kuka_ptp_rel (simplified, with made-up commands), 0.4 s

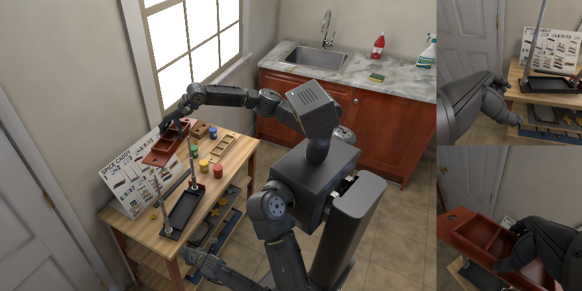R joints 102 -5 -77 56 87 -66 41, 571 190 502, -17 30 -94, 88 48 0, 66, tips 13 0 104, 18 78 106, 3 78 105, -10 77 102, -23 79 90. L joints -48 12 30 131 52 -38 31, 309 332 153, 45 -54 -71, -77 -64 0, 59, tips 12 -5 105, 18 -77 106, 3 -77 105, -10 -77 102, -22 -75 92. Torso joints 832. Base. Camera -238 673 1217, 57 -51 -64, -70 -72 -4

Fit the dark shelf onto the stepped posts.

R: PTP_REL {A1 0.76, A2 0.01, A3 -4.94, A4 1.22, A5 1.51, A6 3.38, A7 3.51}
R: GRIP(50.7)
L: GRIP(58.9)
